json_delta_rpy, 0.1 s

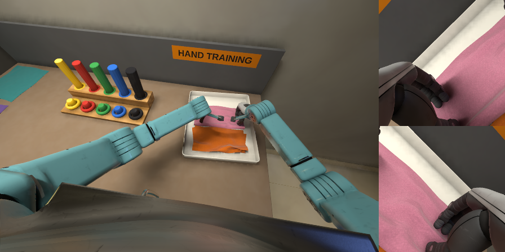R 567 -169 820, 1 0 -100, 100 6 1, 23, tips 15 29 124, 21 67 126, 4 68 125. L 555 14 820, 0 0 -100, -100 -6 0, 30, tips 15 -24 124, 21 -69 125, 4 -70 126. Base. Head 9 57. Camera 117 10 1412, 53 8 -84, 15 -99 0

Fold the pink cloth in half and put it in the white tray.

{"right": {"grip": 0.25}, "left": {"position": {"x": -0.6, "y": 0.0, "z": 0.0}}}
